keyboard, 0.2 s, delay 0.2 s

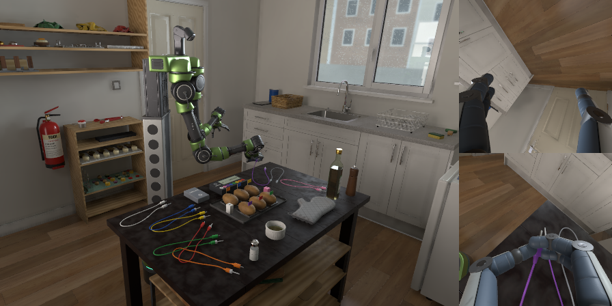R 201 709 1954, 38 63 68, 90 -42 -11, 0, tips 0 -7 127, 12 0 127, -12 13 131. L -61 678 2537, 30 76 58, -89 44 -11, 126, tips 0 75 145, 12 -74 147, -12 -74 147. Base. Camera 1549, 1 32 95, 100 -2 0

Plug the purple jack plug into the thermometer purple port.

R> a9 s19 k1 e7 j4 thumb 0 -5 4 index 0 4 2 middle 0 3 2
